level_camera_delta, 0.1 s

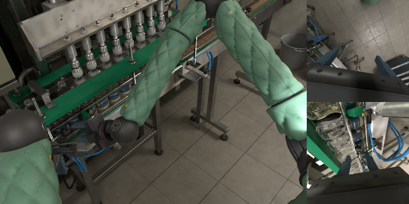R -297 747 645, -83 42 37, 32 90 -31, 42. L -252 581 321, 0 100 0, 0 0 -100, 110. Camera 1770, -4 69 72, 100 5 0

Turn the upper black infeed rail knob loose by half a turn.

R493502502501498501500 L501499499
